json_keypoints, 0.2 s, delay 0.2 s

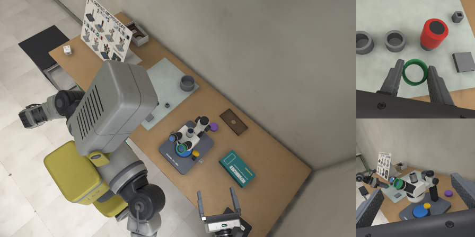R 253 -348 360, 55 83 -7, 83 -56 -1, 110. L 310 314 68, 69 -16 -71, -23 -97 0, 38. Base. Camera 45 -296 1170, 33 28 -90, 75 -65 7
{"right": {"points": [186.7, -447.2, 367.7, 199.2, -311.5, 360.2, 307.3, -383.8, 359.2]}, "left": {"points": [227.3, 333.1, 152.9, 302.9, 285.6, 67.7, 316.1, 341.9, 67.7]}, "base": [0.0, 0.0, 0.000]}

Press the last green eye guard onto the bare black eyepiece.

{"right": {"points": [186.9, -447.3, 367.9, 199.4, -311.6, 360.4, 307.4, -383.9, 359.4]}, "left": {"points": [243.6, 327.5, 167.3, 322.0, 296.1, 81.4, 327.3, 315.5, 81.5]}, "base": [0.1, -0.1, 0.000]}
